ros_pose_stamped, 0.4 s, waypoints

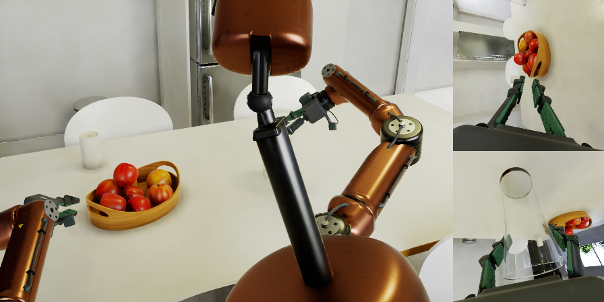R 474 -839 898, 76 15 -63, -19 98 0, 96. L 818 -210 890, 15 -92 -36, 11 37 -92, 21. Camera 5 773 1618, 34 -84 -43, -93 -37 0
right_pose: {position: {x: 0.4737, y: -0.8388, z: 0.8983}, orientation: {x: -0.088, y: 0.900, z: 0.042, w: 0.425}}
right_gripper: {position: 0.0965}
left_pose: {position: {x: 0.8184, y: -0.2096, z: 0.8904}, orientation: {x: 0.003, y: 0.823, z: -0.559, w: 0.096}}
left_gripper: {position: 0.0210}

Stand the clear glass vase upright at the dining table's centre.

right_pose: {position: {x: 0.4738, y: -0.8383, z: 0.8955}, orientation: {x: -0.088, y: 0.900, z: 0.042, w: 0.425}}
right_gripper: {position: 0.1375}
left_pose: {position: {x: 0.8182, y: -0.2093, z: 0.8906}, orientation: {x: 0.003, y: 0.823, z: -0.560, w: 0.096}}
